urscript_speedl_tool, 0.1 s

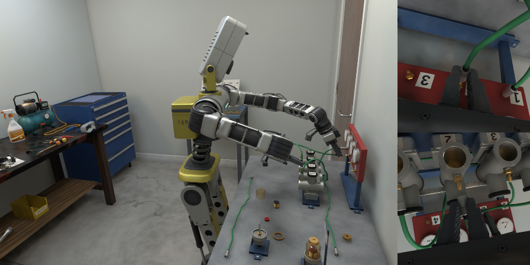R 424 581 1168, 86 50 -3, 3 0 100, 11. L 611 557 1191, 47 87 -16, 32 0 95, 11. Base. Camera 725, -2 32 95, 100 7 0

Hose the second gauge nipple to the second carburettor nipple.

speedl(in_tool([0.032, -0.001, 0.017, 0.00, 0.00, 0.00]), a=5) # right
rq_move(255) # right
speedl(in_tool([-0.031, -0.003, 0.021, -0.01, -0.03, 0.01]), a=5) # left
rq_move(255) # left
set_base([0.000, 0.000, 0.00])
